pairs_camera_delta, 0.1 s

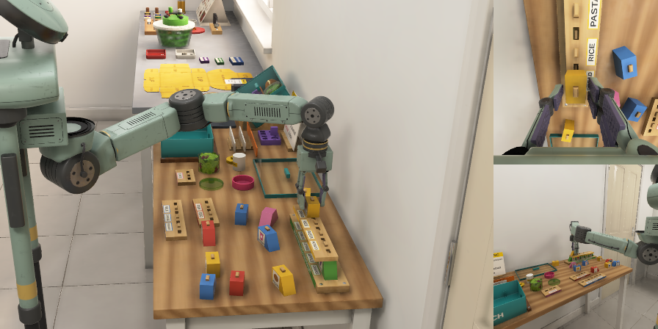R 172 93 1839, -2 92 40, -99 3 -13, 43. Base. Camera 926, 3 -92 -40

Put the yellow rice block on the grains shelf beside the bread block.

position x=-4 y=-25 z=-14 rotation rx=-0.1 ry=+0.0 rz=+0.0 | base forward=+0 left=+0 turn_left=+0.0
